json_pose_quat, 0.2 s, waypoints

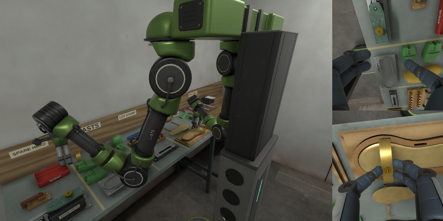R 396 -421 894, 0 2 -100, 0 100 2, 15, tips 0 -17 145, 12 16 146, -12 16 146. L 429 480 1069, 0 -1 -100, 97 -24 0, 56, tips 0 37 135, 12 -36 136, -12 -36 136. Base. Camera -261 584 1504, 66 -66 -37, -71 -70 -2
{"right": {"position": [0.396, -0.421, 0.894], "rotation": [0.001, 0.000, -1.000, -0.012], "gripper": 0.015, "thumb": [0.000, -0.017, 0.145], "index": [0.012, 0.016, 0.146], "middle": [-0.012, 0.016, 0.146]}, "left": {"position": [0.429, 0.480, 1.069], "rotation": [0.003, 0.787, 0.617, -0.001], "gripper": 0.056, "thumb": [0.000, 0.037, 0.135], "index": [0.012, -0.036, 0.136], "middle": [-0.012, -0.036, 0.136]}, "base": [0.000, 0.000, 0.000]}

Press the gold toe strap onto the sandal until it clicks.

{"right": {"position": [0.395, -0.420, 0.890], "gripper": 0.000, "thumb": [0.000, -0.010, 0.143], "index": [0.012, 0.009, 0.144], "middle": [-0.012, 0.009, 0.144]}}
